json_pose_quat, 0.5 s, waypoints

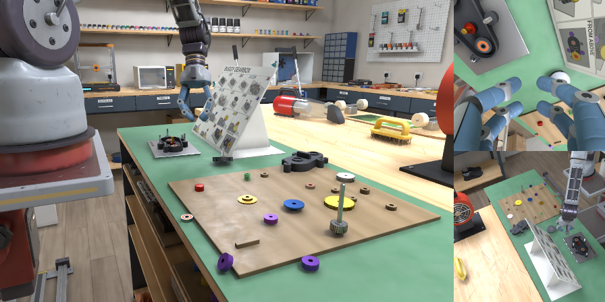R 602 357 125, -10 -30 -95, 89 -45 5, 18, tips 18 -17 146, 18 17 146, -18 17 147, -18 -17 147. Base. Camera 288 -566 289, 39 88 -27, 91 -41 0
{"arm": {"position": [0.602, 0.357, 0.125], "rotation": [0.104, 0.843, 0.514, -0.122], "gripper": 0.018, "thumb": [0.018, -0.017, 0.146], "index": [0.018, 0.017, 0.146], "middle": [-0.018, 0.017, 0.147], "ring": [-0.018, -0.017, 0.147]}, "base": [0.000, 0.000, 0.000]}

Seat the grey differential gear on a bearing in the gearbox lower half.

{"arm": {"position": [0.638, 0.267, 0.090], "rotation": [0.121, 0.888, 0.416, -0.151], "gripper": 0.019, "thumb": [0.018, -0.017, 0.147], "index": [0.018, 0.018, 0.147], "ring": [-0.018, -0.016, 0.147]}}
